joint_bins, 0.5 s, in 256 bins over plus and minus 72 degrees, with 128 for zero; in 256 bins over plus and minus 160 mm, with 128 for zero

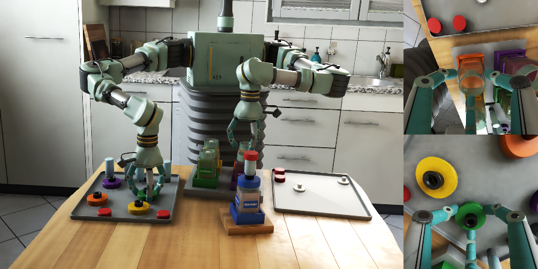R joints 75 51 -93 91 -127 91 10, 491 -328 21, 0 0 -100, -100 -8 0, 51, tips 0 -34 146, 29 17 146, -28 17 146. L joints 80 15 -84 112 -137 119 62, 383 0 128, 1 0 -100, 100 10 1, 58, tips 0 37 146, 32 -19 147, -32 -18 146. Torso joints 334. Base. Camera 1587 -380 525, -94 18 -28, 18 98 4

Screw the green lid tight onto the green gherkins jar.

145 125 119 141 133 134 75 64 128 125 130 131 130 130 125 130 131 138 137 135 132 138 135 121 103 128 128 128 128 128 128 128 128 128 129 128 128 128
